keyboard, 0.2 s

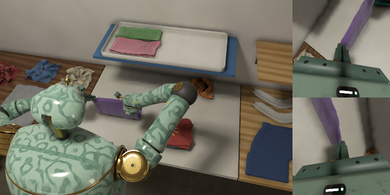R -104 1057 893, -2 79 61, 32 -57 76, 3. L -330 1058 952, 60 66 45, 14 47 -87, 2. Base. Camera 1217, -3 74 67, 100 4 0

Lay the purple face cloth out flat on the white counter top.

R> a3 f14 s14 k2 q1 x2 L> a3 f13 s14 k2 e1 x2
